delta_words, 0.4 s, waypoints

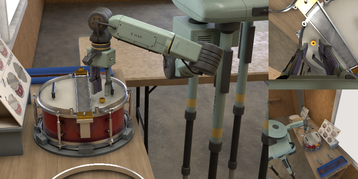R -106 631 1406, 0 100 0, -82 0 57, 34. Base. Camera 1658, 0 41 91, 100 -1 0

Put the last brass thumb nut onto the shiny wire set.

R down 30 away 1 tipaway 0 B500500500
